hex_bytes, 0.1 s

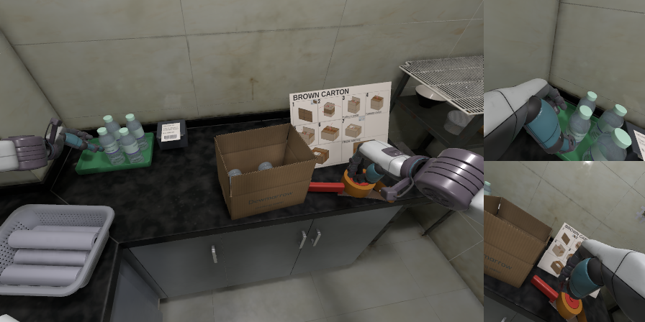R 318 494 425, -4 96 27, -16 -27 95, 0, tips 20 51 152, 30 65 155, 6 65 154. L -542 564 636, 43 73 53, 78 -1 -62, 63, tips 21 -16 153, 30 -100 155, 5 -99 154. Base. Head 20 46. Camera 702, 0 72 70, 100 0 0

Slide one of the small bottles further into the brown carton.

800800800800800800FFF800800800800800800800800800800800800800800800796800800800800800800800800800800800800800800
